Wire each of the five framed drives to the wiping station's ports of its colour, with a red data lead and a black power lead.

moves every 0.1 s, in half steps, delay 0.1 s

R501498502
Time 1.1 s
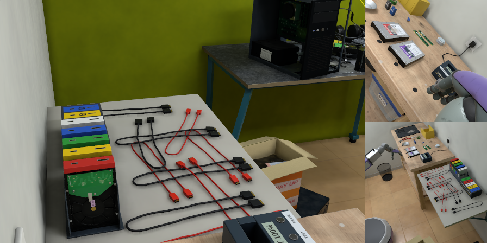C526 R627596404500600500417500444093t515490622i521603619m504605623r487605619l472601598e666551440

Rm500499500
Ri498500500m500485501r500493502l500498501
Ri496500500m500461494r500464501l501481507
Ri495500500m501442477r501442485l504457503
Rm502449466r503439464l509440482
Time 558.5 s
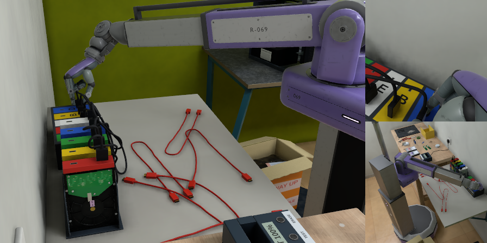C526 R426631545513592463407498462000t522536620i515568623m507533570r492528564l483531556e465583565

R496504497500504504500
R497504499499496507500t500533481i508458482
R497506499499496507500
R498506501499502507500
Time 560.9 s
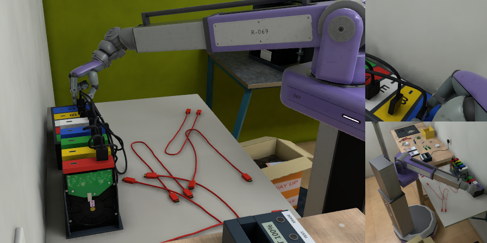C526 R427632545497591459411479459000t523537619i515568623m507533570r492528564l483531556e472588568

hold
hold
Rt498536477i509452476
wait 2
R496514500499496498500i509451475
R494514501498492496500
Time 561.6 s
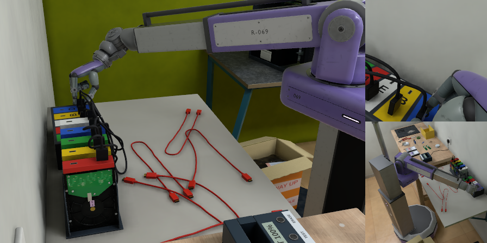C526 R427632545496591458411479461000t523537619i515568623m507533570r492528564l483531556e472588567

R492514502497492495500
R494516501499496494500
R496516500500506496500
R496516500500512496500t499536477i510450475
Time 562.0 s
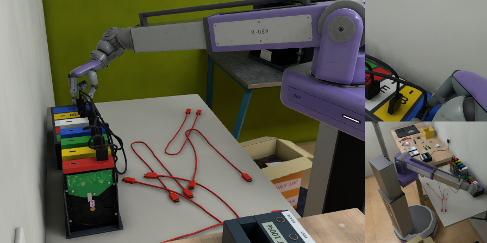C526 R427632546501590456412480457000t524537619i515568623m507533570r492528564l483531556e469589570

R497516499501514497500
R496516497501510497500
R495516498502502499500
R495516498502492499500
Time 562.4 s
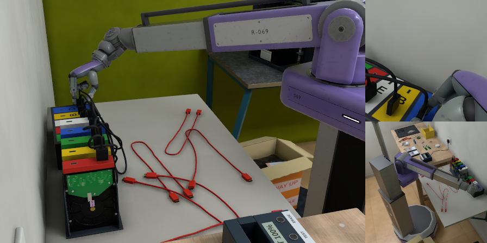C526 R427632546500590456409482463000t523537619i515568623m507533570r492528564l483531556e471589568

R495518498502488499500
R495518498502488499500
R495518498502498499500
R496518497502508499500
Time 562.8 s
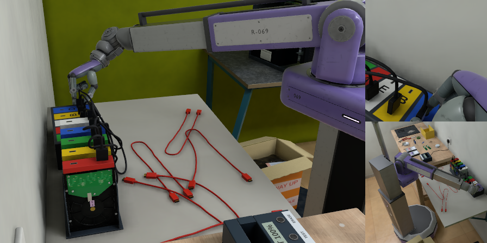C526 R427632546502590456411482458000t524538619i515568623m507533570r492528564l483531556e468589570

R498518496502514499500
R498518496502514499500
R496518497502506499500
R496518497502496499500
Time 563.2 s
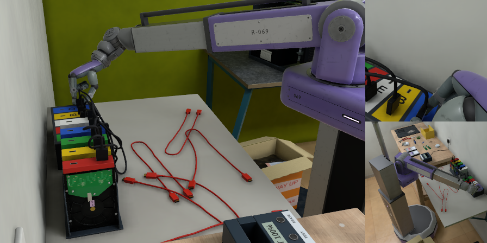C526 R427632546500590456409482463000t524538619i515568623m507533570r492528564l483531556e471589569

R495518498502492499500
hold
hold
R496518495503496501500
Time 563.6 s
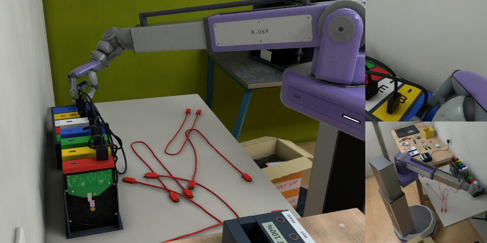C526 R427632546502590456410482460000t525538618i515568623m507533570r492528564l483531556e469589570

R496518495503490501500t497534479i510451476
R496518495502488499500
R496516497502490499500t496532481i510453477
R496516497502498499500
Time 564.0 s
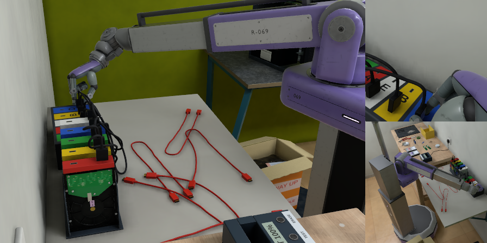C526 R427633546504590456413482455000t526540618i515568623m507533570r492528564l483531556e467589571

R498516496502508499500
R498516496502514499500
R498516496502514499500t495531482i510453478
R496516497500504500500
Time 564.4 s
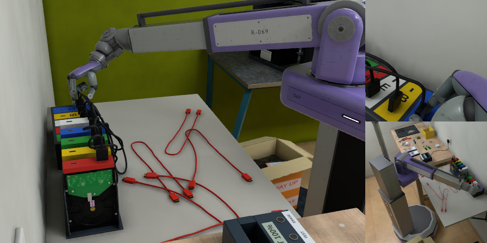C526 R426633546503590456412482456000t527540618i515568623m507533570r492528564l483531556e468589570

R496516497500492500500
R495516498502486499500
R496516497502486499500
R496516497502498499500
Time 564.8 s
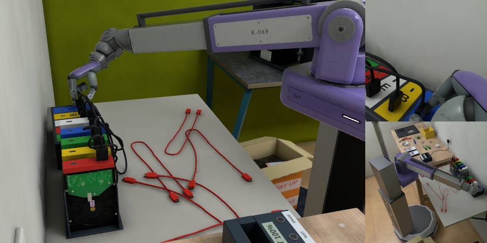C526 R427633546504589456413482455000t527540618i515569623m507533570r492528564l483531556e467590571

R496516497502508499500
R498516496502514499500
R498516496503514501500
R496516497503504501500
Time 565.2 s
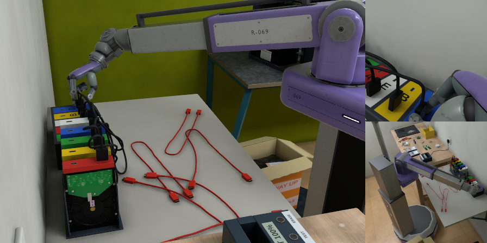C526 R427633546504590456412482456000t528541617i515569623m507533570r492528564l483531556e468590570

R496516497502494499500
R494518496502488499500
R496518495502488499500
R496516497502496499500
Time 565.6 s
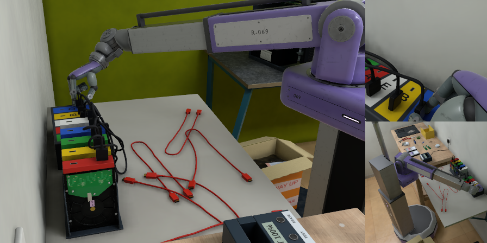C526 R427633546504590456413481455000t528541617i515570623m507533570r492528564l483531556e467590571

R498516496502506499500
hold
hold
hold
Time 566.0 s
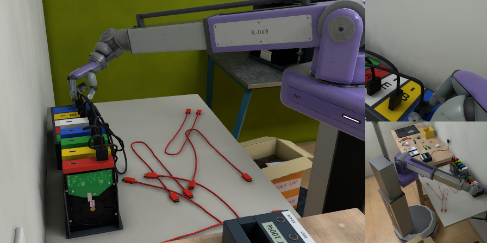C526 R427634546504590456413481454000t529541617i515570623m507533570r492528564l483531556e467590571

R496512495t496515493i504474493
R496508495t499500500i500501500r500500499
R496504495t499500500r500500501
R496502495t499500500i500501500r499500500
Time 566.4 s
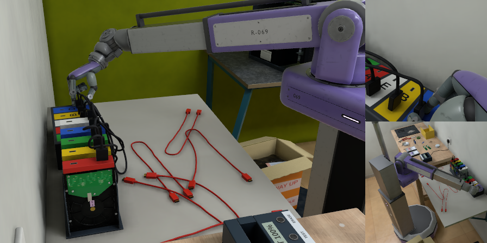C526 R426634546504590456413481454000t530540617i515570623m507533570r492528564l483531556e467590571

R496498495t499500500i500501500r500500499
R496496495r500500499
R496496495t498497500i500505500m500500501r500500501l500500501
Rt492486503i500506500m500502505r500501506l500500502
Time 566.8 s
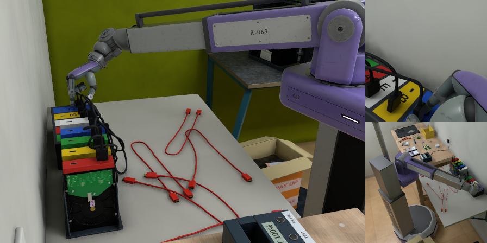C526 R426633546504590456413482454000t530537618i515572623m507533570r492528565l483531556e467589570

Rt489482504i500504500m500501510l499500507
R499498498t485485503i501500500m500502512l500501510
R500492500t491495501i500498500r499502507l499501507
R501488502t492498501i500497500m499502504r500501503l500501504
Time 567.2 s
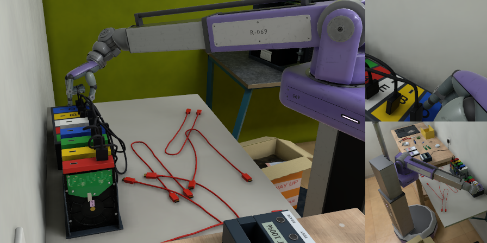C526 R425633545504590456413482455018t520522621i515576623m507534581r492529571l482531564e467589570

R501478506t495499501m499501503r500501503l500501502
R502466508t499500501m500501503r500501503l500500505
R500450513t501501500
R501442515m500501502
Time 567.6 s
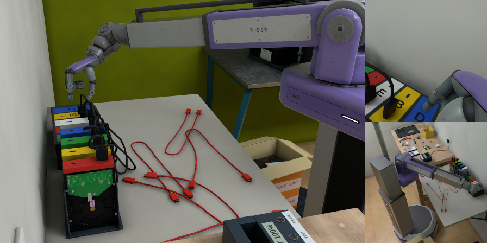C526 R425628547504590457413482455019t514521622i515574623m506536585r492531577l482532568e467586571

R499456512l500501501
hold
hold
R502498499
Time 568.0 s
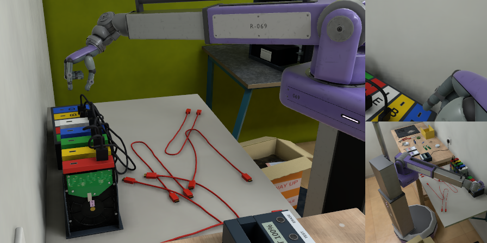C526 R425621549504590457413482455018t515522622i515574623m506536586r492531578l482532570e466579573

hold
hold
R527496505516484510500t500503500i500496500
R552492511533468522500t501506499i501493499l501500500
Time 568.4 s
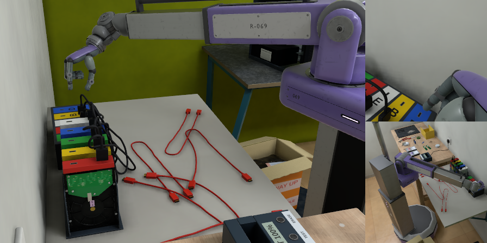C526 R425621549504590456413482455018t515522622i515574623m506537587r492531578l482533570e466579573

R565492511543456531500t500501500i500498500l501500501
R562498504545454530500t500501500i499500500
R556504496545454530500i499502500l500500501
R553508491545454530500
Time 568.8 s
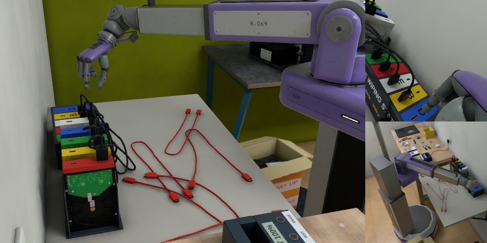C526 R435621552496598481431483430014t515525622i515570623m506537587r492531578l482532570e475574570

R549512486545452530500
R542516482545452530500
R539518479543454531500
R536520479543454531500
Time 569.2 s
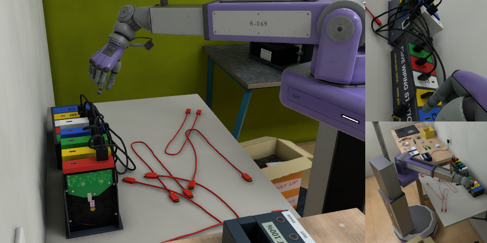C526 R444623550477597507459497409013t515525622i515570623m506537587r492531578l482532570e485571560

R532524474545454530500
R528528469545454530500
R521534464546454532500
R513540461543454531500
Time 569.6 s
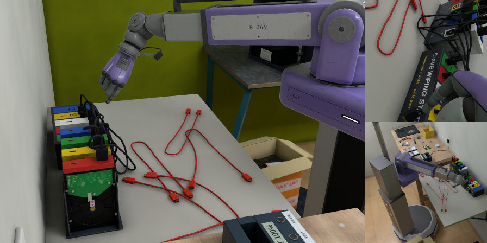C526 R450628545450583525491523403013t515525622i515570623m506537587r492531578l482532570e494574549

R504540461537460527500
R497532466529470519500
R496518478517484512500
R499508489506494504500
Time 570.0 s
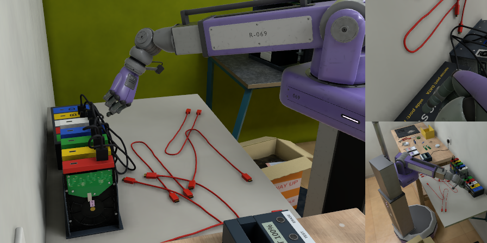C526 R450634539432568528507544411013t515525622i515570623m506537587r492531578l482532570e501580537

hold
hold
hold
R489508505t500502500i500499500
R479518508t500503499
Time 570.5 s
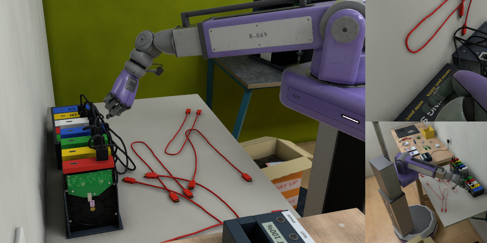C526 R449636538430566528509547412013t515525622i515570623m506537587r492531578l482532570e501581536

R476522509t501510498i502492499m500499497r500499497l501500498
R477518508t500501500i500500501m500499500r499500500l501500500
R481516507t500502500i500498500
R483514506t501509497i501490498m500499498r500499497l501500498
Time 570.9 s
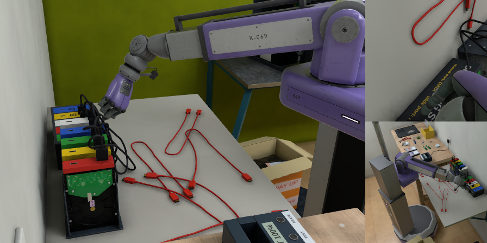C526 R445639540430566528509547412005t516531621i516565622m506536585r491531577l482532569e497585538

R485512505t500497501i500501500m500501501r501500500l500500501
R487510506t499495501m500501501
R493506503i499507501r500500501
R498502501
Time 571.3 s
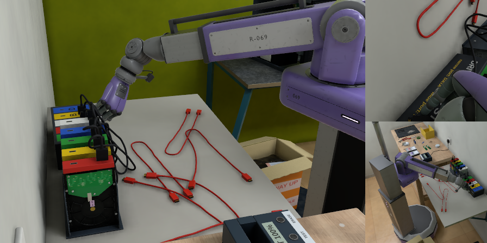C526 R442642541430566528509547412008t515529621i516567623m506536587r492531578l482532570e493587539

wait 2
Rt500504500i500499500
Ri500497500
hold
Rt500504500i500497499
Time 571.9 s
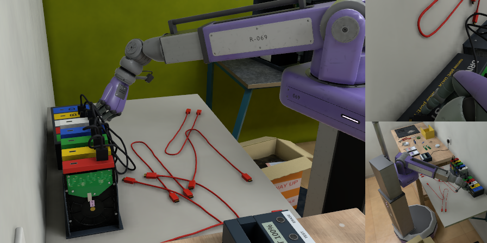C526 R441642541430566528509547412006t515530622i515566623m506537587r492531578l482532570e493588539

Ri501496499
Rt500503501i500498500
Rt500503501i500502501
Rt500504500
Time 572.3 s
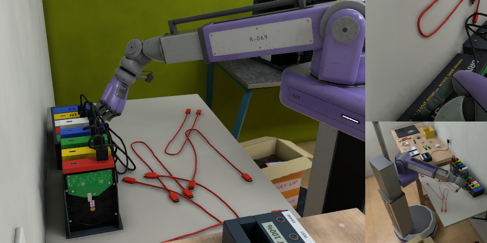C526 R441642541430566528509547412001t515534622i516563622m506537587r492531578l482532570e493587539

Rt500505500i500499500
Rt500505499i501496499
Rt500505500i501495499
Rt499504500
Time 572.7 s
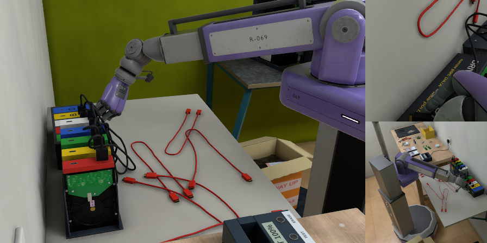C526 R441642541430566528509547412000t515538622i516563622m506537587r492531578l482532570e493587539

Rt500502499i499504501
Rt501507496i500499500m500499497r500500498l501500498
Rt502513494i501492498m500498496r500499496l502499496
Rt502514494i502487497m500498496r500499496
